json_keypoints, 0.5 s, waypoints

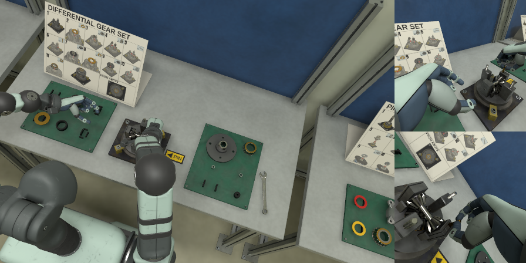R 495 -43 989, 9 1 -100, 98 18 9, 0, tips 15 30 90, 16 44 92, 6 38 54, -8 36 48. L 455 164 1043, -13 -73 -67, -98 18 0, 22, tips 12 -15 104, 13 -63 105, 5 -37 62, -8 -34 56. Base. Camera 33 -221 2039, 45 2 -89, 31 -94 13
{"right": {"points": [483.7, -44.6, 1108.1, 484.9, -45.0, 987.7, 504.5, -41.4, 989.6], "thumb": [14.6, 30.2, 90.2], "index": [16.2, 44.4, 92.1], "middle": [5.7, 37.7, 54.1], "ring": [-8.3, 35.6, 47.7]}, "left": {"points": [471.4, 252.6, 1123.1, 434.7, 168.1, 1043.4, 476.3, 160.7, 1043.3], "thumb": [12.5, -15.1, 104.2], "index": [12.9, -63.5, 105.0], "middle": [5.4, -36.6, 62.4], "ring": [-8.4, -33.7, 55.7]}, "base": [0.0, 0.0, 0.000]}

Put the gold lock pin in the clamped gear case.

{"right": {"points": [483.6, -44.3, 1092.0, 484.6, -44.8, 971.5, 504.7, -41.1, 973.5], "thumb": [15.4, 34.7, 88.3], "index": [16.3, 40.6, 90.4], "middle": [5.7, 37.2, 54.5], "ring": [-8.3, 35.6, 47.6]}, "left": {"points": [471.5, 252.7, 1123.1, 434.7, 168.2, 1043.4, 476.3, 160.8, 1043.2], "thumb": [12.6, -14.9, 104.2], "index": [12.7, -64.3, 105.3], "middle": [5.5, -36.6, 62.8], "ring": [-8.2, -33.7, 56.3]}}
